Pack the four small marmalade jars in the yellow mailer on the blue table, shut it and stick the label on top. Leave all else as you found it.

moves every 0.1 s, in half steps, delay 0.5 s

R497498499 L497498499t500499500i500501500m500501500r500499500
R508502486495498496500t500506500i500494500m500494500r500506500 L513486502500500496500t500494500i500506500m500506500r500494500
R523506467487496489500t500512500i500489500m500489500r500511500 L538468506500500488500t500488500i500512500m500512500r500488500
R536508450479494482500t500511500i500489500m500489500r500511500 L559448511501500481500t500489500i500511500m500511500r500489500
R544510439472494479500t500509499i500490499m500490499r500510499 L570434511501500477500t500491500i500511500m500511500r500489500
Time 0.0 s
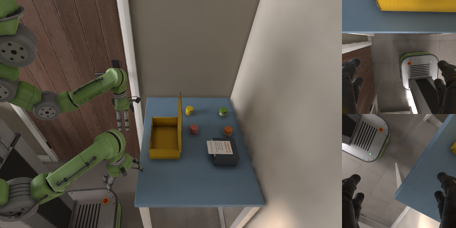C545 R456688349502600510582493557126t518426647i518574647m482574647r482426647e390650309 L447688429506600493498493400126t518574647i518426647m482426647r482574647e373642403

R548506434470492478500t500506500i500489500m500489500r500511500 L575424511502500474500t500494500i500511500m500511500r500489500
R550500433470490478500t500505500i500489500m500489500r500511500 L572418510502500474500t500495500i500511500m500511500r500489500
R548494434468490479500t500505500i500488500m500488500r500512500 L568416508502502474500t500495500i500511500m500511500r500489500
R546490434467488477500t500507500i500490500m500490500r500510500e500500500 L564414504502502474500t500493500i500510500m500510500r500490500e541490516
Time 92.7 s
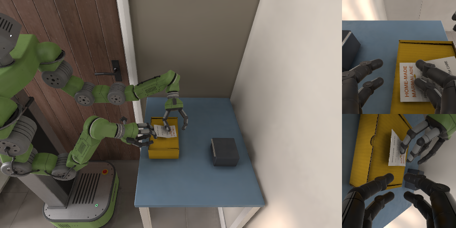C545 R482676391577557529553418520018t519483647i518517647m482517647r482483647e387700366 L511687413511564424401507491053t519535647i518465647m482465647r482536647e432672461

R519476464500496500500 L491502484497466506500i500505500m500505500r500494500
R512488480i500507500 L492504486498464508500t500495498i500505498m500505498r500495498
L490502487497464506500t500491496i500514495m500514495r500486495
Rm500501500r500499500 L489502488496466505500t500501500i500501500m500502500r500499500
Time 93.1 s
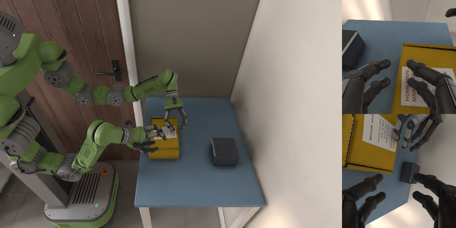C545 R490670381575558532553418522051t519466647i518532647m482532647r482468647e397694361 L512684412517564425401508485026t519520647i518478647m482478647r482524647e429674460

L491506491497466504500m500498502
L493514495498468501500
Re498502501 L495520498496470497500e469540490
L486514499498474497500
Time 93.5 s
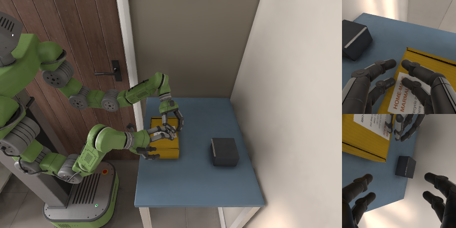C545 R495663371574558535552418524089t519448646i518552646m482552646r482448646e402688357 L510684408533565432409504459006t519510647i518488647m482487646r482512647e421681457

L471506498499478498500i500499500
R498496501 L453508494500484500500
L439508493501488502500
L430508493502490503500
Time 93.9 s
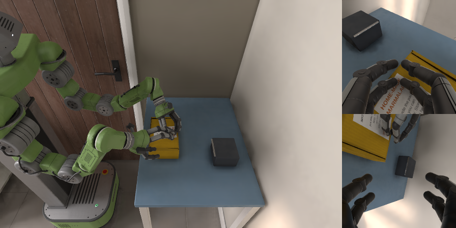C545 R495663371574557534552418523090t519447646i518553647m482553646r482447646e402688357 L509686406548564441422500437005t519511647i518490646m482490646r482510646e414687454

L429506491503492505500
L443506493504496507500
L461502496
L483490503502500503500
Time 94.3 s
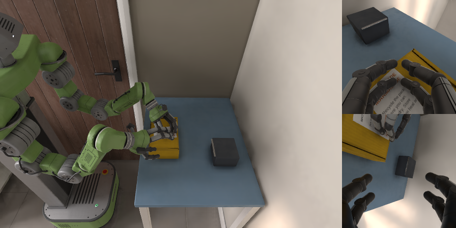C545 R495663371574557534552418523090t519447646i518553647m482553646r482447646e402688357 L503687406559562449434501425006t519511647i518489646m482489647r482511647e405693452

L504480511
L530482522500500500500
L552490533498500497500
L573496542497500495500
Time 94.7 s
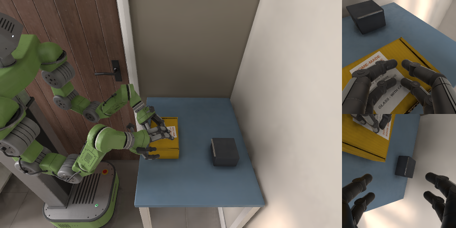C545 R495663371574557534552418523090t519447646i518553647m482553646r482447646e402688357 L490688404561564454439501421006t519511647i518489646m482489647r482511647e395697451

L582500544495500496500
L563502536495500496500
L536506524
L514512513500500496500
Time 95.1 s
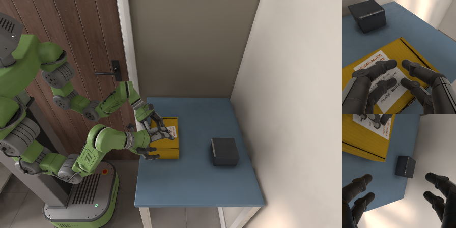C545 R495663371574557534552418523090t519447646i518553647m482553646r482447646e402688357 L491685407560566454439500420006t519511647i518489646m482489647r482511647e397695452

L498516505
L477510499500500500500
L454508496501500502500
L442508494502500503500
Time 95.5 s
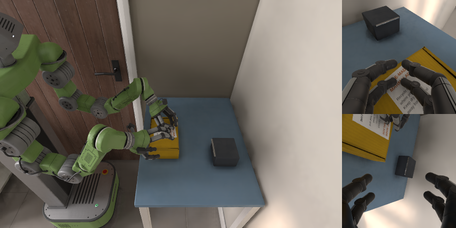C545 R495663371574557534552418523090t519447646i518553647m482553646r482447646e402688357 L506685415562563453439500421006t519511647i518489646m482489647r482511647e406691455

L433508491503500505500
L431506490503500505500
L433506491504500507500
L454502496
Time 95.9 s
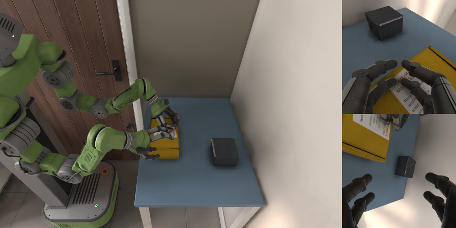C545 R495663371574557534552418523090t519447646i518553647m482553646r482447646e402688357 L507687417563562452439501421006t519511647i518489646m482489647r482511647e405693456

L477494499
L492474507498496501500m500501499
L502458512499494498500m500501500
L503468510499496498500
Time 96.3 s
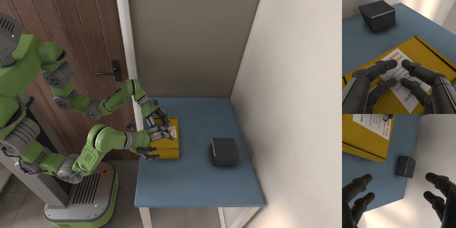C545 R495663371574557534552418523090t519447646i518553647m482553646r482447646e402688357 L493687415562563454439501420006t519511647i518489646m482488647r482511647e396696455

hold
hold
Lm500499500
hold
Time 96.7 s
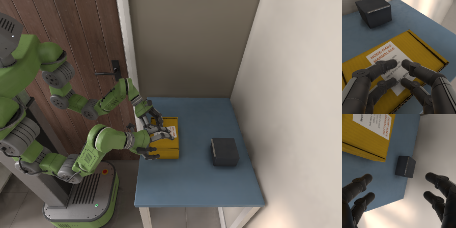C545 R495663371574557534552418523090t519447646i518553647m482553646r482447646e402688357 L487685415561565455441500420006t519511647i518489646m482489647r482511647e392696455

hold
R496498500
R493496499
R493496499
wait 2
R498498501 L502486524499496498500t500501500i500499500m500499500r500501500
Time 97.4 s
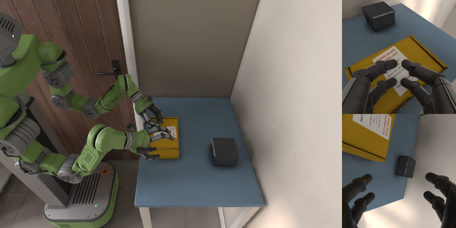C545 R495663371574557534552418523090t519447646i518553647m482553646r482447646e402688357 L488682416562565456442500418006t519511647i518489646m482489647r482511647e394694455

L505472550498492497500t500506500i500493500m500494500r500507500
L507464570498490497500t500512500i500488500m500488500r500512500
L508458580497488495500t500516500i500484500m500484500r500516500
L510456584497486495500t500517500i500482500m500482500r500518500
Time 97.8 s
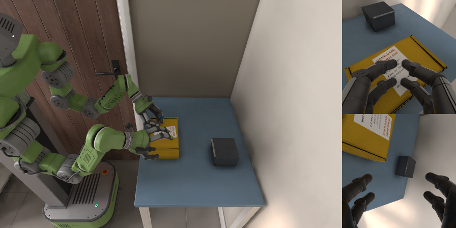C545 R494663371574557534552418523090t519447646i518553647m482553646r482447646e402688357 L488682416562565456442500419006t519511647i518489646m482489647r482511647e394694455

L509456582497486495500t500517500i500481500m500482500r500519500
L508458580497486495500t500517500i500481500m500482500r500519500
L508462573498486497500t500517500i500482500m500481500r500519500
L506468556500490496500t500513500i500486500m500485500r500514500
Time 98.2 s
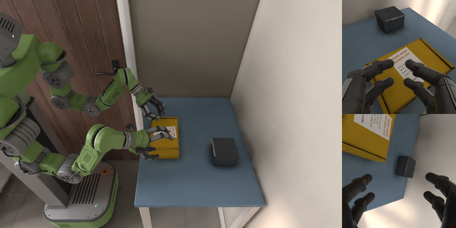C545 R494662371574557534552418523090t519447646i518553647m482553646r482447646e402688357 L490676428566563459447501415023t519520647i518481646m482481647r482519647e394692458

L503478539501492497500
L500486521
hold
Le517518502
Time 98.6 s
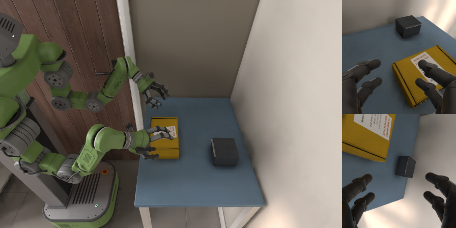C545 R494662371574557534552418523090t519447646i518553647m482553646r482447646e402688357 L492666446573559464456500410068t519543647i518458647m482459647r482542647e396688464

Le517518502
hold
hold
hold
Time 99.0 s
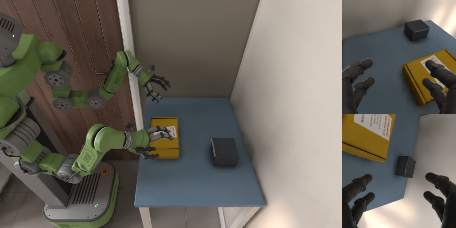C545 R494662371574557534552418523090t519447646i518553647m482553646r482447646e402688357 L493662453575558468460501408089t519553647i518448647m482447647r482552647e397685467

hold
hold
hold
hold
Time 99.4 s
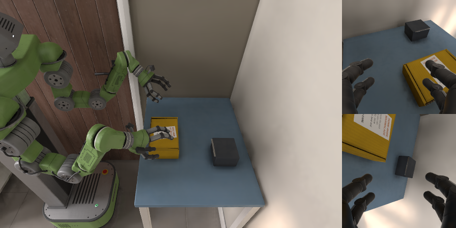C545 R494663371574557534552418523090t519447646i518553647m482553646r482447646e402688357 L493662453575558468460501408089t519553647i518447647m482447647r482552647e399687467

hold
hold
hold
hold
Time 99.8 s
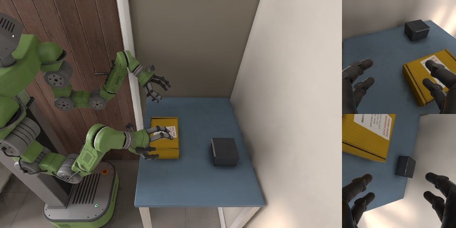C545 R494662371574557534552418523090t519447646i518553647m482553646r482447646e402688357 L493662453575558468460501408089t519553647i518447647m482447647r482552647e399687467

hold
hold
hold
hold
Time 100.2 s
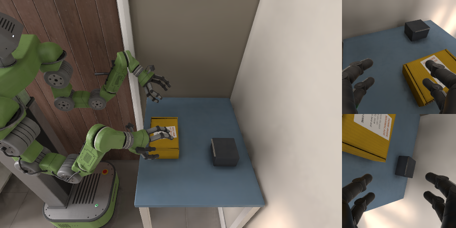C545 R494662371574557534552418523090t519447646i518553647m482553646r482447646e402688357 L493662453575558468460501408089t519553647i518447647m482447647r482552647e399687467

done
